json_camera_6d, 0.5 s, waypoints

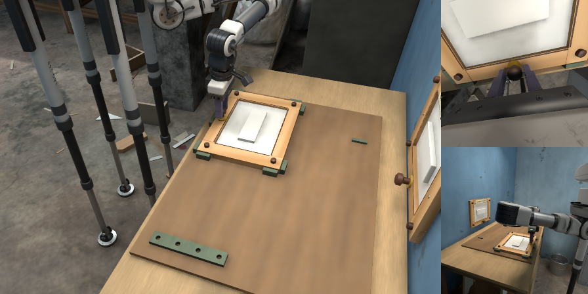R 4 -114 1144, 1 74 68, -32 64 -70, 38. Base. Camera 1594, -2 -74 -68
{"arm": {"position": [0.004, -0.114, 1.144], "rotation": [0.947, 0.213, -0.242, -0.322, 0.642, -0.696], "gripper": 0.038}, "base": [0.000, 0.000, 0.000]}

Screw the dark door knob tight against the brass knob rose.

{"arm": {"position": [0.004, -0.114, 1.143], "rotation": [0.802, -0.409, 0.435, 0.598, 0.535, -0.597], "gripper": 0.014}, "base": [0.000, 0.000, 0.000]}
